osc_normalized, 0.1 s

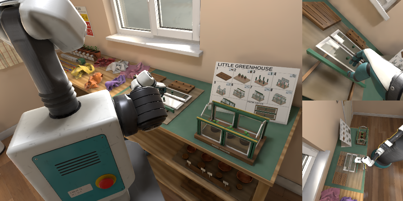R 606 -406 850, -3 -2 -100, 50 -87 0, 23, tips 15 28 125, 24 66 125, 6 66 126, -10 40 66, -22 39 59. Base. Camera -380 -102 1555, 79 -20 -58, -33 -94 -13

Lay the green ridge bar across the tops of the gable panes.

[0.007, 0.029, -0.027, 0.007, -0.005, -0.016, 0.52, 0.000, 0.000, 0.000, 0.000, 0.000, 0.000, 0.000, 0.000, 0.000, 0.000, 0.000, 0.000, 0.000, 0.000, 0.000, 0.000, 0.000, 0.000]
